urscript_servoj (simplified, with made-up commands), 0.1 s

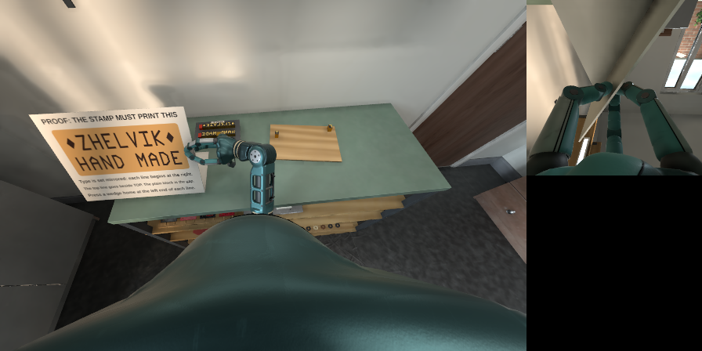R joints 7 13 120 55 -82 -105, 474 191 150, 3 100 0, -87 3 50, 0, tips 0 -11 151, 5 3 153, -6 3 153. Torso joints 501. Base. Camera 97 -7 599, 50 -5 -86, -11 -99 0
servoj([0.1163, 0.2345, 2.0947, 0.9572, -1.4340, -1.8379])
rq_move(255)
set_thumb([0.000, -0.011, 0.151])
set_index([0.005, 0.003, 0.153])
set_middle([-0.006, 0.003, 0.153])
set_torso([0.501])
set_base([0.000, 0.000, 0.0000])

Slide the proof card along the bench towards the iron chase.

servoj([0.1194, 0.2352, 2.0945, 0.9587, -1.4385, -1.8353])
rq_move(217)
set_thumb([0.000, 0.007, 0.140])
set_index([-0.024, -0.013, 0.130])
set_middle([0.021, -0.012, 0.130])
set_base([0.000, 0.000, -0.0001])
